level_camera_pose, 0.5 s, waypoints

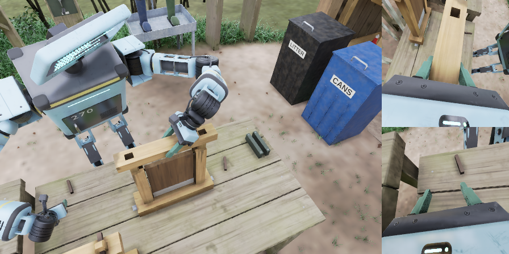R -596 1002 374, -34 70 63, 88 0 48, 71. L -92 681 463, -63 73 -26, -38 0 93, 56. Base. Camera 1071, -1 78 63, 100 1 0
R351751344466570563588500548071 L477670366437573474462500593056 B500500500

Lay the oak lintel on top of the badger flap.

R351750344 L477681366437573474462500592046
